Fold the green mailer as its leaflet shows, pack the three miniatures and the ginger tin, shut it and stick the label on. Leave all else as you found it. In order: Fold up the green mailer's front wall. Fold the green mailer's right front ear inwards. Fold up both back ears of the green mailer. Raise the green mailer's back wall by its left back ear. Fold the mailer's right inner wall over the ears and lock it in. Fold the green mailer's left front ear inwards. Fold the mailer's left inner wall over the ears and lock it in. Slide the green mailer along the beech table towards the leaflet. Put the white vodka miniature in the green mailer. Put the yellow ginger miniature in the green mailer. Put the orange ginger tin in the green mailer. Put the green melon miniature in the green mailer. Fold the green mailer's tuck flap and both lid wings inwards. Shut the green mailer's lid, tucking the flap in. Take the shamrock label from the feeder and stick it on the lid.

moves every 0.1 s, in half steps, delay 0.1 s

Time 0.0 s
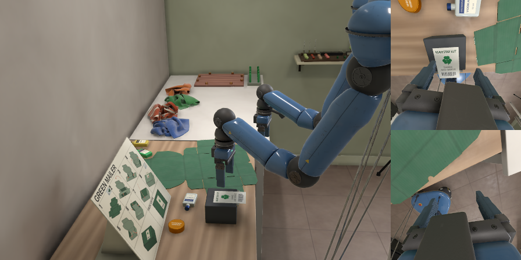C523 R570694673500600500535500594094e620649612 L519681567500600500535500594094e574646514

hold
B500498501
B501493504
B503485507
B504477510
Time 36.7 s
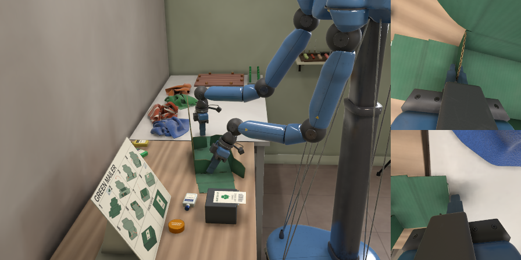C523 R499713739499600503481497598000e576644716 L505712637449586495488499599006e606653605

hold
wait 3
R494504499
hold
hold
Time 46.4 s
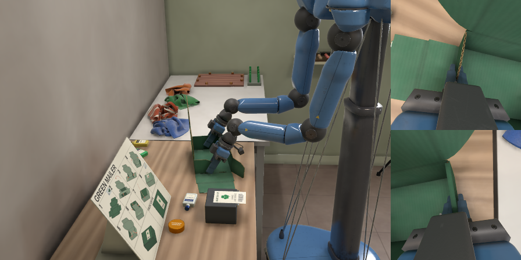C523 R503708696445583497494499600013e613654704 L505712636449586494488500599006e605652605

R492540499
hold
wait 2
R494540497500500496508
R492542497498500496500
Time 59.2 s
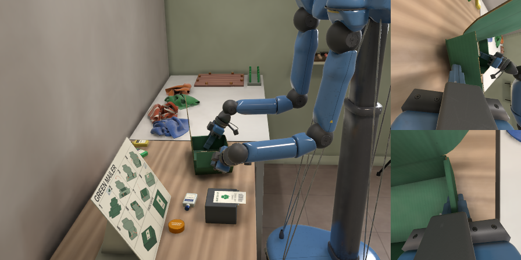C523 R503711696447585497493499600013e612654704 L510695621465557574531432567000e609653594

L496502504500500500540
L488498519500500500540
L480494534500500500540
L483492544500500500540
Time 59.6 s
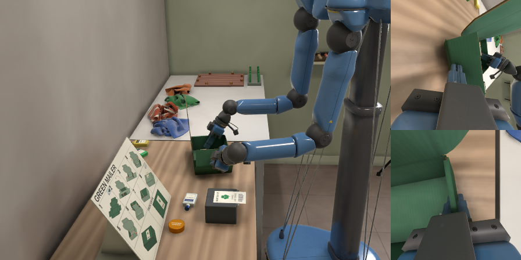C523 R503711696447585497493499600013e612654704 L509694624465557575532432566009e608653594

L489488551498498500529
L493488552496498500500
L493492546494496501500
L492506533484490500500
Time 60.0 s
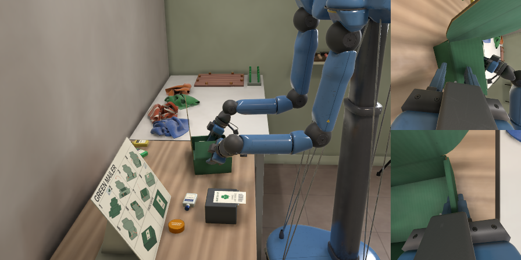C523 R503711696447585497493499600013e613654704 L507692634464558573531434568045e608653596

L490518523474486501500
L493520513470484503500
L497518508468482503500
L497516506468482501500
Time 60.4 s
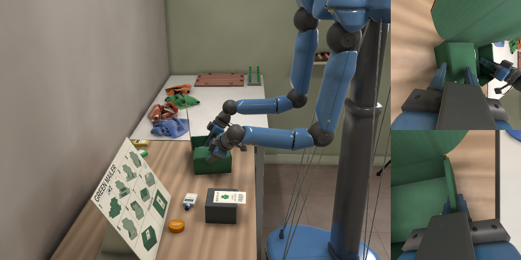C523 R503711696447585497493499600013e612654704 L507694639456570556524449582045e611654598

L498516504470482501500
L498520502470480501500
L500522502468480501500
L500524500468482501500
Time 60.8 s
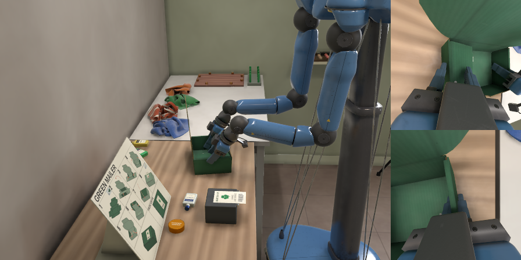C523 R503711696447585497493499600013e612654704 L507697640449579532512469594045e613654599

L498526500468482501500
L498530500468480501500
L498530498470482499500
L497530492480488498500
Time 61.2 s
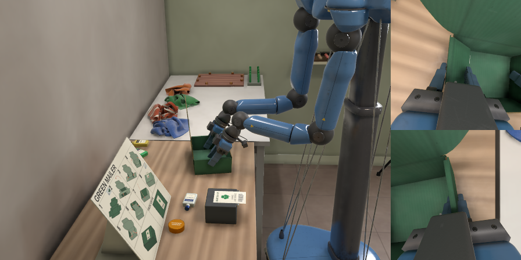C523 R503711696447585497493499600013e612654704 L507702640445583505498492600045e612654602

L497530486488492499500
L497522490
hold
hold
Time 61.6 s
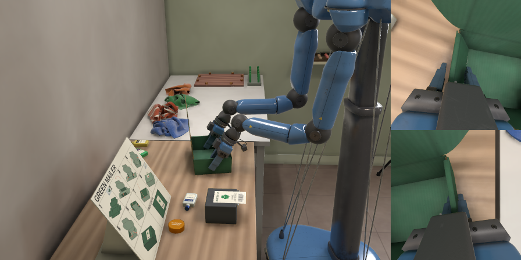C523 R503711696447585497493499600013e612654704 L507707638445584496493500600045e610653603

hold
L497508492496498498460
L496512483494496499460
L495512487496496500460
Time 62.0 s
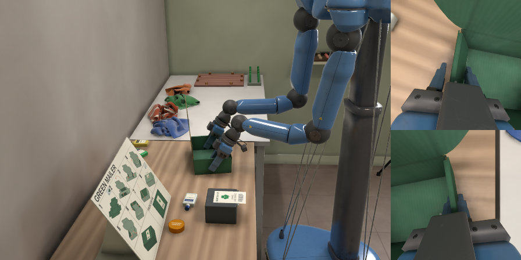C523 R503711696447585497493499600013e612654704 L507707637446584494492502600045e609653603

L495508493498498500460
hold
hold
L498508498492498497500
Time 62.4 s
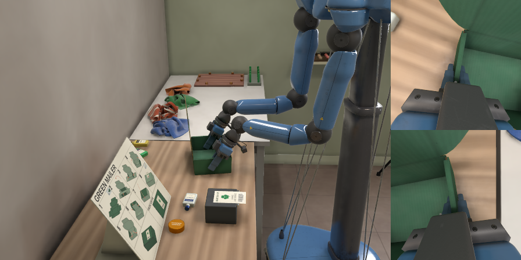C523 R502711696447585497493499600013e612654704 L507707636445583496492500600013e610653603

L498504500
L498502500
L498500500
hold
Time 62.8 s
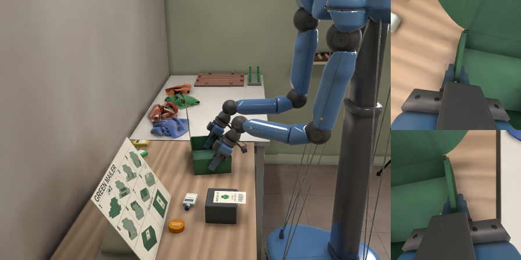C523 R502711696447585497493500600013e612654704 L507707636445583495492502600013e610654603

hold
hold
L496512502498498498500
L496522502500500498500
L494526499
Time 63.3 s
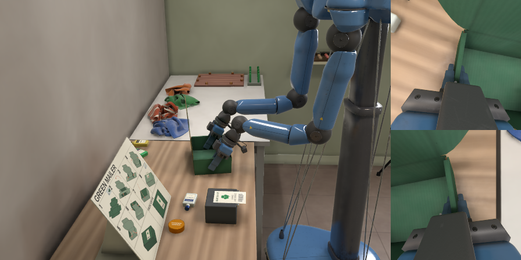C523 R502711696447585497493500600013e612654704 L507707636445583495493501600013e610653603

L494534499
L492540499
L492542499
hold
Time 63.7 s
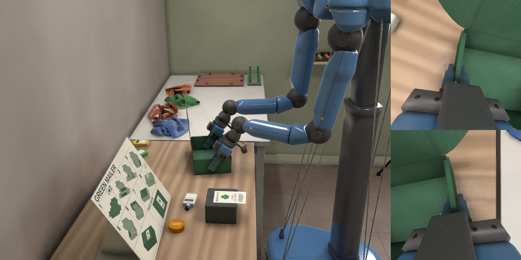C523 R502711696447585497493500600013e612654704 L507708636445583495493501600013e609653603

hold
hold
L494538499500500496508
L492542499
